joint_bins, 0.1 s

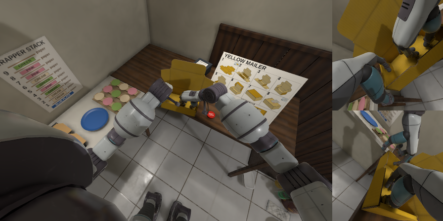R joints 47 26 -57 97 51 -56 -33, 628 57 825, 24 -1 -97, 17 98 3, 25, tips 21 35 153, 30 81 154, 6 81 154. L joints 17 21 -20 117 -5 -86 18, 591 218 859, 1 28 -96, -100 1 -1, 45, tips 14 -10 153, 41 -100 153, 8 -50 80. Torso joints 554. Base. Camera 110 22 1521, 51 18 -84, 34 -94 0

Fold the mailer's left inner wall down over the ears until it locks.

128 128 128 127 128 129 127 60 128 128 128 128 128 128 128 128 128 128 126 126 128 125 127 129 95 128 128 128 128 128 128 128 128 128 128 128 128 128
